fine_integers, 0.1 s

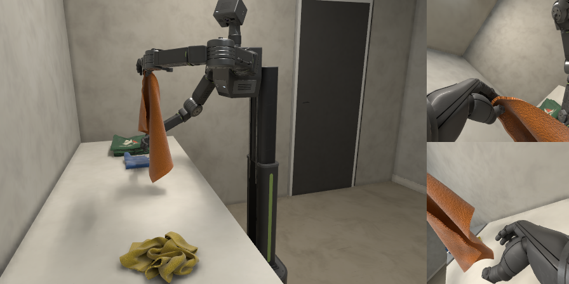R 476 -122 986, -38 91 -17, 92 38 0, 54, tips 13 6 104, 18 72 105, 3 72 105, -11 73 102, -23 75 92. L 494 46 1352, 17 -69 -70, -1 71 -71, 0, tips 15 -40 102, 18 -52 107, 5 -47 105, -10 -42 102, -23 -44 92. Base. Camera 587 1440 1372, -27 -93 -24, -96 28 -2
47605,-12191,98578,-10150,-15156,-8526,5374,1251,599,10442,1795,7228,10510,306,7239,10523,-1103,7297,10214,-2349,7464,9187,49352,4627,135163,-1104,27546,-11390,0,1521,-4032,10178,1830,-5196,10652,489,-4673,10500,-1031,-4169,10223,-2276,-4361,9167,0,0,0

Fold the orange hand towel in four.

47593,-12202,98573,-10152,-15153,-8524,5422,1254,568,10441,1792,7246,10510,308,7257,10525,-1100,7315,10214,-2339,7463,9194,49346,4637,135176,-1103,27550,-11391,0,1833,-7061,7995,1658,-2515,9398,442,-3572,9892,-1031,-4163,10224,-2271,-4357,9168,14,23,0
